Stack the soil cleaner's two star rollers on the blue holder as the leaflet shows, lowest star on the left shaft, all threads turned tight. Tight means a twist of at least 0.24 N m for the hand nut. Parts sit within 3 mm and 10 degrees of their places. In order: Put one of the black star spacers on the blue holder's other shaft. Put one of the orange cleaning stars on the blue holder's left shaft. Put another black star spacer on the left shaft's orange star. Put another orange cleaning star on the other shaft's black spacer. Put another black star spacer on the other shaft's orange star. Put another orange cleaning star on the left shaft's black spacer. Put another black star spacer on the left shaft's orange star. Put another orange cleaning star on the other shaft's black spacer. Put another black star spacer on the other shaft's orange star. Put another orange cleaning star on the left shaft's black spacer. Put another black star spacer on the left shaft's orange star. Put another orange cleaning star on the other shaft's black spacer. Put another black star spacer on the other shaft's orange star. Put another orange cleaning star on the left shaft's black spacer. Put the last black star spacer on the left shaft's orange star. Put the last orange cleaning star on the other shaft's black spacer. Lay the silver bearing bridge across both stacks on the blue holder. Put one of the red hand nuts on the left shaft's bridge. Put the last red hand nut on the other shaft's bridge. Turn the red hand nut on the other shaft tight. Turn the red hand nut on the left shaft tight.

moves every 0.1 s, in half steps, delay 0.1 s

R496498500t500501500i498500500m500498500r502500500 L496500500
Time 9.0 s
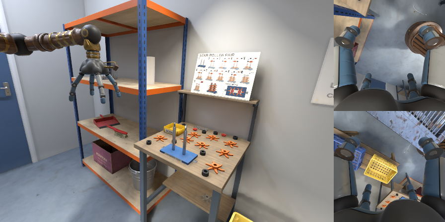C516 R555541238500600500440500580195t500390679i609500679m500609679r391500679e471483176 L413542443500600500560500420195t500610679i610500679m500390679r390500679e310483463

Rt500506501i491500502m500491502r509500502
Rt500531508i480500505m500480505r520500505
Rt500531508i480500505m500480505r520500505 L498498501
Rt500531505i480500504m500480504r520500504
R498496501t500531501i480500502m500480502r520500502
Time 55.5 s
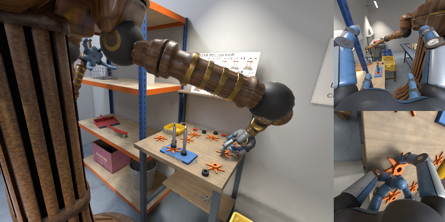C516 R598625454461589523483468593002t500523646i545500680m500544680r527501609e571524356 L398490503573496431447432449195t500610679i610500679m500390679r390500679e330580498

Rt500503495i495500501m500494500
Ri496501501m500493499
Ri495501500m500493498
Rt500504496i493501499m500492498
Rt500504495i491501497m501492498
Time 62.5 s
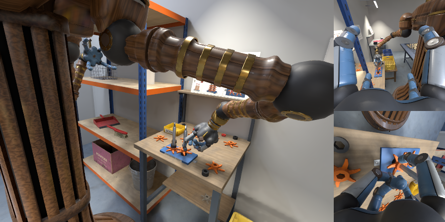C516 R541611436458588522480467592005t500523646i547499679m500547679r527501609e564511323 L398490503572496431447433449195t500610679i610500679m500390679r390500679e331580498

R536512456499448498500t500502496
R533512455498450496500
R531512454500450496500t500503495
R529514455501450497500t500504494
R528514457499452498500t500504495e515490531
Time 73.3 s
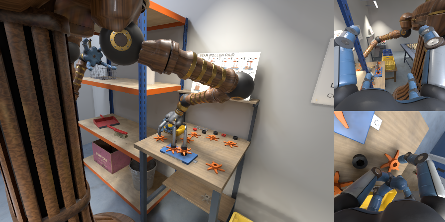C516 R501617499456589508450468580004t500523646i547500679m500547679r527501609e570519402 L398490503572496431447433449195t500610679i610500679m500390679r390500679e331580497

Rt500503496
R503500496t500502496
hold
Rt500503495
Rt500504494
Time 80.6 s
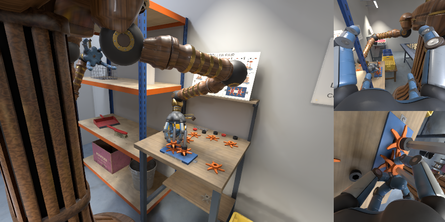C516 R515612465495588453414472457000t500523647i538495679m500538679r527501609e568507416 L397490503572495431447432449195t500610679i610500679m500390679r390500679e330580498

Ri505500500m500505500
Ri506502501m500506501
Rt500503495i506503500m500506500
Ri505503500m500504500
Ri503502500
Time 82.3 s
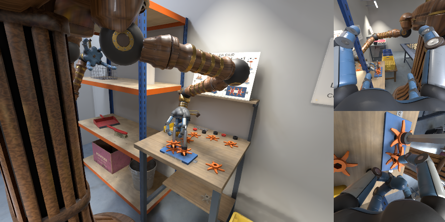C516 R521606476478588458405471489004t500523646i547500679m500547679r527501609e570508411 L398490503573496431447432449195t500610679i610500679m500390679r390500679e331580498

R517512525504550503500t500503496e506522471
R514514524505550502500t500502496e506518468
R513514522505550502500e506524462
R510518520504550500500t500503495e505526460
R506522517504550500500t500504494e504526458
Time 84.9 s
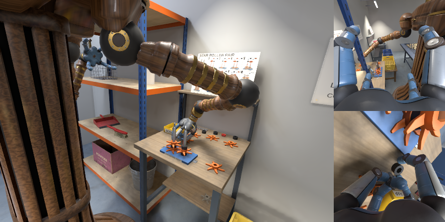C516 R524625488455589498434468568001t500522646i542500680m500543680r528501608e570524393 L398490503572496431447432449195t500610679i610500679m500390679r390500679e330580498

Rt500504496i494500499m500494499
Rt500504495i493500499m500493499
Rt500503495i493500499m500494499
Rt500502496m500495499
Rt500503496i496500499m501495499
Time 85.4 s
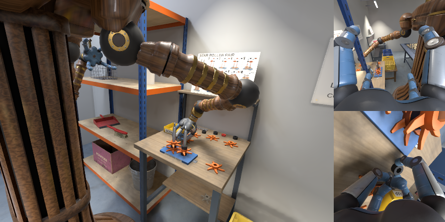C516 R524625488455589498434468568000t500523645i534500680m499535679r527501609e570524393 L398490503572496431447432449195t500610679i610500679m500390679r390500679e330580498

Rt500503495i495501498m501494499
Ri494501497m502494499
Ri493502497m503495499
R501498497500498500500t500504496i493504497m504495499
R501482497500496500500t500504497i493505498m505496499
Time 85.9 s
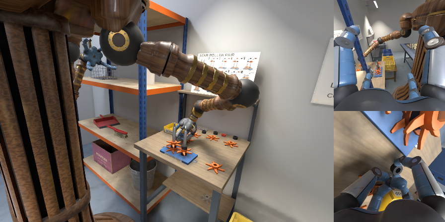C516 R524625488455589498433468567000t500522646i532498679m499532679r527501608e570524393 L398490503572496431447432449195t500610679i610500679m500390679r390500679e330580498

R498464496500492500500
R496452493500478500500
R492448488500462500500e503464534
R491440487500452500500e502456546
R489434487500446500500e501456547
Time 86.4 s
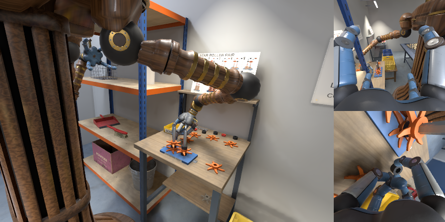C516 R523612486457589487418468548000t500523647i532499679m499533680r527501609e572516398 L398490503572496431447433449195t500610679i610500679m500390679r390500679e331580497

R488434486498446501500e499456547
R488434484498446501500
R485432483500444500500
R484432481500444500500e494454543
R483434479498446501500e493452541
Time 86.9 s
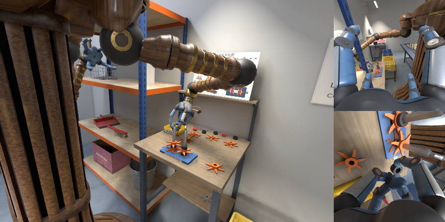C516 R520594481470590467405468500000t500523647i532499679m499533680r527501609e572503408 L398490503572495431447432449195t500610679i610500679m500390679r390500679e330580498

R482434478497446499500e492456538
R481436476498446501500e491458536
R482438473498446501500e494456528
R481444469500446500500e493460526 Le498500505
R481450462500446500500e495464516
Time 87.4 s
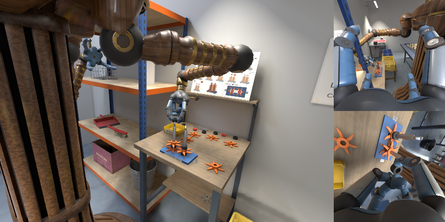C516 R515577474490590457418468453000t500523647i532499679m499533680r527501609e570490415 L398490504573495431447432449195t500610679i610500679m500390679r390500679e330580498

R483466457498452501500e497472508
R487484455497458499500e498486505
R491500464497468499500e498496505
R494510474498480501500e499502503
R496508487
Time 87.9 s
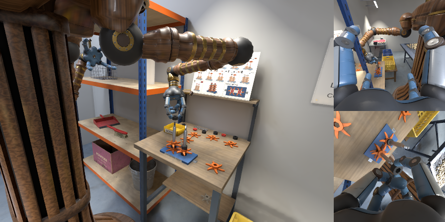C516 R513574465506589455439468427000t500523647i532499679m499533680r527501609e570486416 L397490503572495431447433449195t500610679i610500679m500390679r390500679e330580498

R499502494500498500500
hold
hold
R501514497499504503500
R501530497498506505500
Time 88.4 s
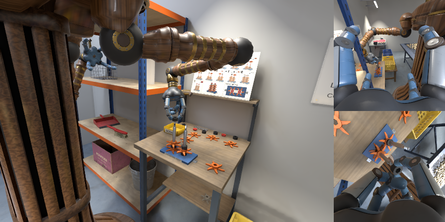C516 R513574465506589455440468427000t500523647i532499679m499533680r527501609e570486416 L397490503572495431447433449195t500610679i610500679m500390679r390500679e330580498

R503540496
R503542496
R501546497500500500500e496526506
R499550498e496526506
R498562496e495534507
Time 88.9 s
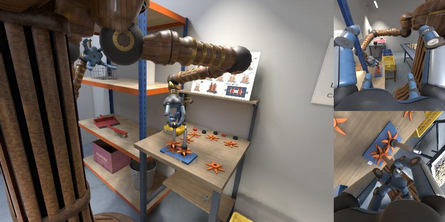C516 R513588464503588453439465429000t500523647i532499679m499533680r527501609e569496416 L397490503573496431447433449195t500610679i610500679m500390679r390500679e330580497

R498572496e493542508
R499570498e491542509
R501562497e493540504
R501546497i500502499m501500498e495528503
R500532496i500503500m502502499
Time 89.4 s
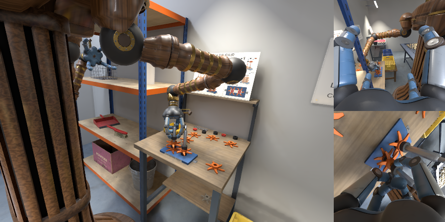C516 R513605464503588453439465429000t500523648i532499679m499533680r528501608e567506418 L398490503573496431447432449195t500610679i610500679m500390679r390500679e330580498

R498516496i500504499
Ri499505499m503499499
Rt500502496i497505499m502497499
Ri496504499m501495499
Ri504503499m501504499
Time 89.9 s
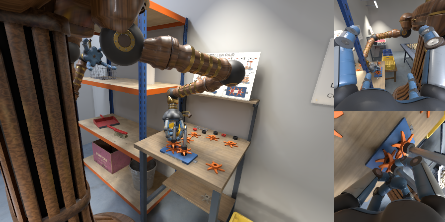C516 R513608464504589454439465429000t500523646i534500679m501534679r527501609e567507418 L398490503572496431447432449195t500610679i610500679m500390679r390500679e330580498

Rt500503495
Ri504503499
Ri504502499m500505499
Ri504500499m499506501
Rt500504496i505498500m499507501
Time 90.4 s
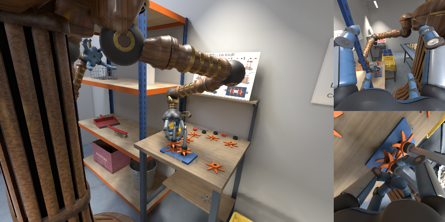C516 R513608464503589454439465429000t500522646i540502677m501540677r527501608e567507418 L397490503572495431447432449195t500610679i610500679m500390679r390500679e330580498

Rt500504495i507498501m499507501
Rt500503495
Rt500503496
Rt500503495
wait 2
R501480511500502500500
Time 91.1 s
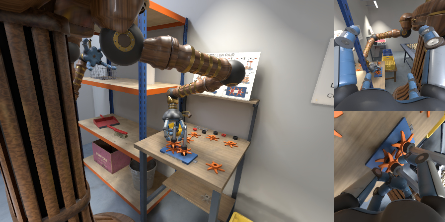C516 R513608464503589454439465429005t500523645i547500678m501547678r528501608e567507418 L397490503572495431447432449195t500610679i610500679m500390679r390500679e330580498

R506464526500506500500t500504496
R526470543500512500500t500504496
R548486552500516500500e495490513
R575500530500516500500e505494491
R592510497502514499500t500502496e515500463
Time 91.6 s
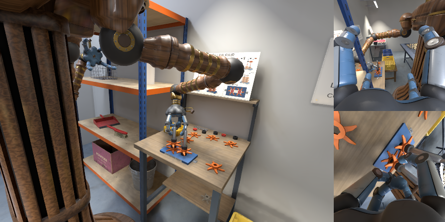C516 R518602473500588453433465434004t500523646i547500678m501547678r527501609e566504420 L397490503573495431447433449195t500610679i610500679m500390679r390500679e330580498

R593518468504512498500e524496444
R587518450503510496500t500503495
R580518441501510497500t500504494
R575522434501508497500t500504495e519504430
R569524428501508497500t500504496e517498431
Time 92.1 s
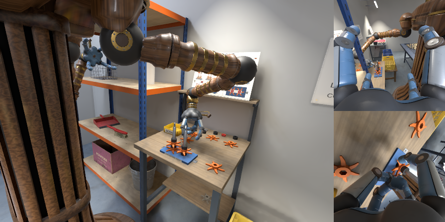C516 R542606466495589454426466442005t500523646i547500678m500547678r528501608e572504405 L398490503573496431447433449195t500610679i610500679m500390679r390500679e330580497

R563522424501508497500t500503496e515498430
R557522421499506498500e512500429
R553522418499506498500e509498429
R547520419499506498500t500503495e507498432
R543518425500506500500e503502434
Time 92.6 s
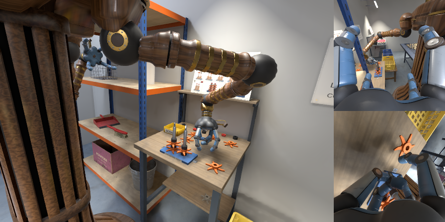C516 R560613445493589455421467448004t500523645i547500678m500547678r527501609e577503384 L398490503573496431447432449195t500610679i610500679m500390679r390500679e330580498

R533516439502506499500e501502448
R523512455
R513504476
Rt500504496
Rt500504496
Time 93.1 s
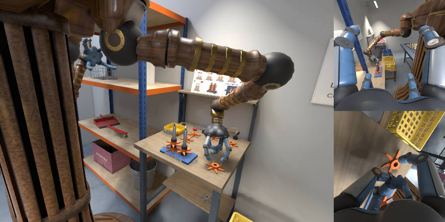C516 R568617431492589456419468451005t500522646i547500678m501547678r528501608e577503371 L398490503573496431447432449195t500610679i610500679m500390679r390500679e330580498

hold
R498502496
R498518492497502499500t500502496
R496532488
R496534491t500503495
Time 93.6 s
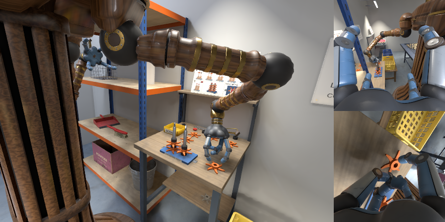C516 R568620430492589455419468452005t500523646i547500678m500547678r527501609e577506371 L398490503572496431447433449195t500610679i610500679m500390679r390500679e330580498

R498528496t500504494
R499516498t500504495
Rt500504496
Rt500503496
hold
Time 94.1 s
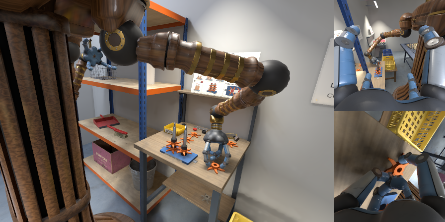C516 R568625429492589455419468452004t500523646i547500678m500547678r527501609e576508372 L398490503572496431447432449195t500610679i610500679m500390679r390500679e330580498

Ri496500501m500496501
Rt500503495
Ri496500501m499496501
Ri496499501m499495500
Ri496499501m500494500
Ri496499501m500494500
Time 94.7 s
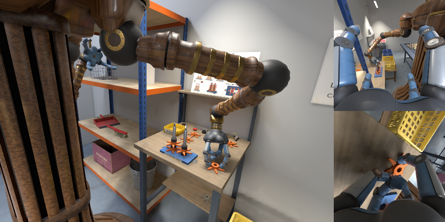C516 R568625429492589455419468452000t500523645i544500680m500541679r528501608e576508372 L398490503572496431447432449195t500610679i610500679m500390679r390500679e330580498

Rt500504496i495499500m500494499
Rt500504496i493499499m500493498
Rt500504497i491499497m501492498
Rt500504496i490499497m502492498
Rt500503496m504492498
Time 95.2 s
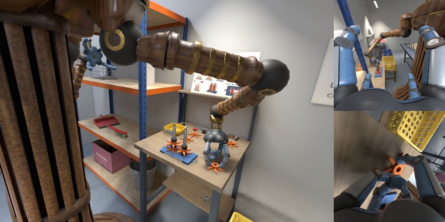C516 R568624429492589454419468452000t500523647i540499680m498536679r527501609e576508372 L398490503572496431447433449195t500610679i610500679m500390679r390500679e330580498

Rt500502496i491500497m506493497
Rm507493497
R500500500
R498488501
R494470501503504501500e504478498
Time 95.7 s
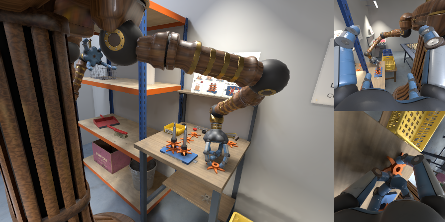C516 R568624430492589454419468452000t500522647i540497680m499534679r527501609e576508372 L398490503573496431447432449195t500610679i610500679m500390679r390500679e330580498

R482448504500514500500e505470491
R471434510500524500500e504474489
R465426515500532500500
R461420517498534501500
R461420515499536503500e502472486
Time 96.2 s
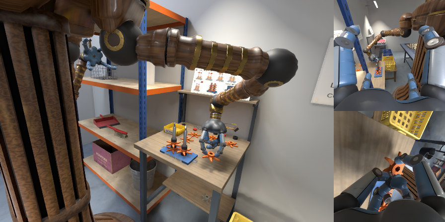C516 R560606433483589458409469471000t500522646i538495680m500534679r527501609e577500368 L398490503572496431447433449195t500610679i610500679m500390679r390500679e330580498

R458420514499536503500e502468486
R458420514498536501500e501472484
R459420516498536501500e500474482
R457420517499536503500e500468482
R457424517499536503500e500468487
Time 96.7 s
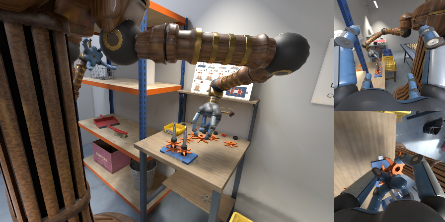C516 R548584438470589466405469504000t500522647i538495680m500534679r528501609e578490362 L398490503572496431447433449195t500610679i610500679m500390679r390500679e330580498

R454434520499538503500e497476490
R455442527499536503500
R460462533499532503500
R467482536499528503500
R475502530501520502500
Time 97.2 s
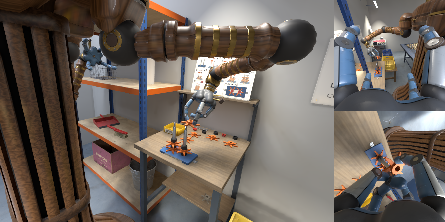C516 R537571446460589477411469533000t500522646i538495680m500534679r527501609e577486362 L398490503572496431447433449195t500610679i610500679m500390679r390500679e330580498

R486512520501514502500
R493508508
hold
hold
hold
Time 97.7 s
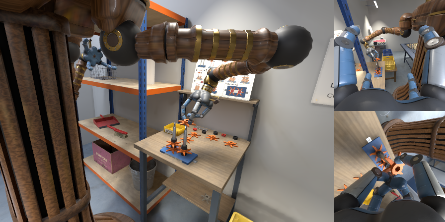C516 R535573449458588480413468539000t500522647i538495679m500534679r527501609e578488363 L398490503572496431447432449195t500610679i610500679m500390679r390500679e330580498

R497502499497508499500e501494502
R496508497495514498500
R497516495494516496500
R498524496494516496500
R499532498
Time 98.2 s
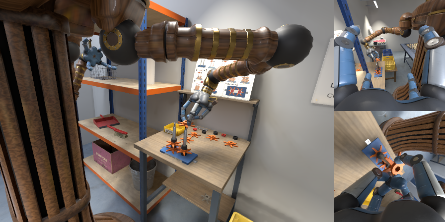C516 R534576449458588480417471548000t500522646i538495679m500534679r527501609e578487363 L398490503572496431447432449195t500610679i610500679m500390679r390500679e331580497

R499540498e501522506
R498544496500500500500e500526509
R497550499e500528509
R497562499e499534512
R499572498e497546513
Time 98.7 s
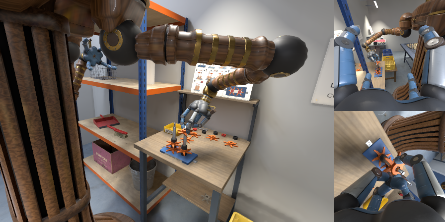C516 R534589449457588480419472551000t500522647i538495679m500534679r527501609e578494364 L398490503572496431447432449195t500610679i610500679m500390679r390500679e330580498

R499570498e496546511
R499560498e497532513
R499544498
R499532498
R499516498
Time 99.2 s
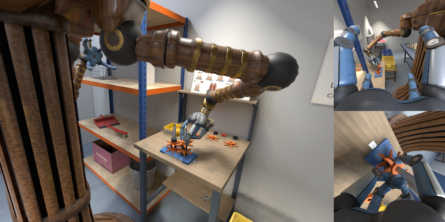C516 R534605449457588480419472551000t500522647i538494679m500534679r527501609e577504367 L398490503573496431447432449195t500610679i610500679m500390679r390500679e330580498

R499504498
hold
hold
Rt500504495i505500500m500504500
Rt500503495i504500499m500504499
Ri504500499m500504499
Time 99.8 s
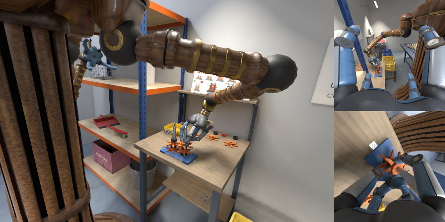C516 R534607449458588480418472551000t500523646i540494679m500536678r527501609e577505367 L398490503572496431447432449195t500610679i610500679m500390679r390500679e330580498

Ri505500500m500504499
Rt500503494i506503500m500506500
Rt500504494i504504500m500507501
Rt500504495i502504500m500507501
Rt500504496
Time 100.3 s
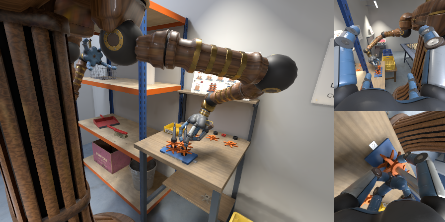C516 R534607449458588480418472551001t500522645i547498679m500544678r528501608e577505367 L398490503572496431447432449195t500610679i610500679m500390679r390500679e330580498

Rt500504496
Ri501501500
Rt500503495
Rt500502496
R502496499500502500500
R513482500500508500500t500503495
R530470501500516500500
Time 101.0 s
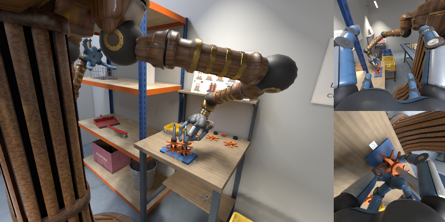C516 R534607449457588480419472551005t500522645i547500679m500547678r527501609e577505367 L398490503572496431447432449195t500610679i610500679m500390679r390500679e330580498

R554476509500530500500t500504495
R573488522500544500500t500504496e497500477
R574500533503550501500t500504496e497510484
R567508545502550499500e496514488
R559510551502552499500t500503495e497518499
